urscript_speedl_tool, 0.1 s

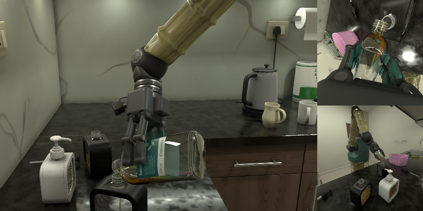R -28 278 584, -3 77 -64, 57 54 62, 53. Camera 455, 0 27 96, 100 0 0

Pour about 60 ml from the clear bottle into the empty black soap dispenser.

speedl(in_tool([-0.002, -0.002, -0.005, 0.04, -0.09, 0.04]), a=5)
rq_move(156)
